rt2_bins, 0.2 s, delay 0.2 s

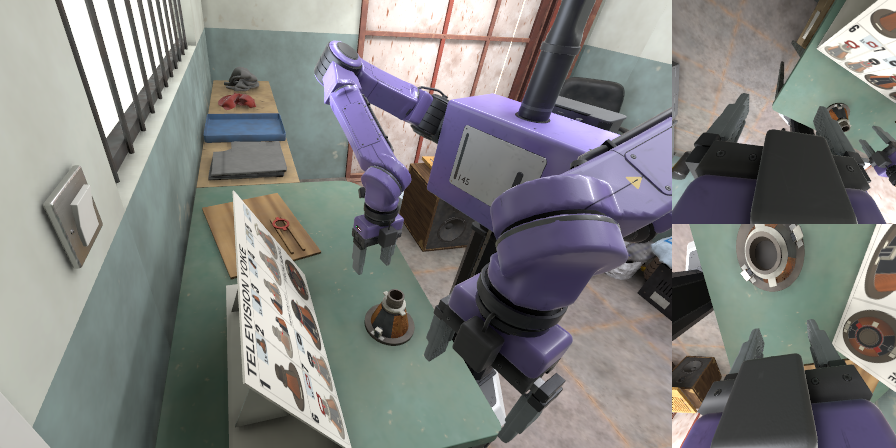R 390 -51 114, 0 1 -100, 100 -8 0, 64. L 550 300 281, 0 0 -100, 0 -100 0, 94. Base. Camera 813 385 638, -48 -66 -58, -84 54 7

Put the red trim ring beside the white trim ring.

0 132 85 126 128 128 128 83 128 128 128 128 128 128 0 128 128 128
